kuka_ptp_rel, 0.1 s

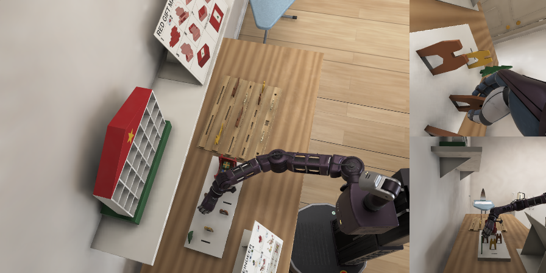R joints 72 21 -72 45 90 -44 -68, 705 -97 72, 45 -13 -89, 30 95 1, 22, tips 9 22 104, 18 57 105, 3 57 105, -10 58 103, -23 59 92. Torso joints 655. Base. Camera 577 332 1794, 7 -42 -90, -100 1 -8

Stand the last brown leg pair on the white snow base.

PTP_REL {A1 0.95, A2 0.49, A3 0.01, A4 1.13, A5 -0.42, A6 -0.95, A7 1.29}
GRIP(22.9)
